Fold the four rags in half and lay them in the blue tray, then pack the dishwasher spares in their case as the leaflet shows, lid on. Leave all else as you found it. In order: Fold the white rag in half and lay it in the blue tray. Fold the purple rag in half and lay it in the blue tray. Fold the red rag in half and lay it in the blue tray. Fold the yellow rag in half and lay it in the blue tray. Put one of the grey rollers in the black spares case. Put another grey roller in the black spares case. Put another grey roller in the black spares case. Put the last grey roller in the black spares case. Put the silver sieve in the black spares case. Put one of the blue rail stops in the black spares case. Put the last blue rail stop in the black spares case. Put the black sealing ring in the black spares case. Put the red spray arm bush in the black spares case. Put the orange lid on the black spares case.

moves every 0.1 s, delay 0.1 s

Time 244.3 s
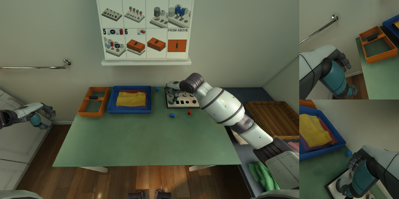C552 R538649378503600503452498588056t522519653i530596654m506596654e627616272 L362631319500600500526500404056t522481654i530404655m506404655e333502212 E500552

hold
R497500502502493501500t500502500i500498500m500498500
R494501504504486501500t500505500i500495500m500495500
R493501506505483502500t500508500i500492500m500492500
R493501506505483502500t500510500i500490500m500490500
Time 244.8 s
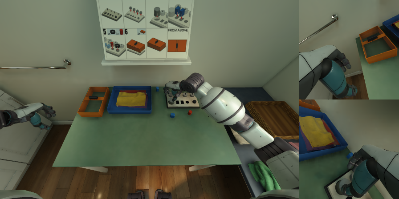C552 R536649379501600507442495581050t522522653i530592654m506593654e629614273 L362630319500600500526500404056t522481654i530404655m506404655e333502212 E500552

R493501506505482502500t500504500i500495500m500495500
R493501506505482502500t500503500i500496500m500496500
R493501507504483502500t500499500i499500500m500499500
R492501507504483502500t500504499i500497499m500498499
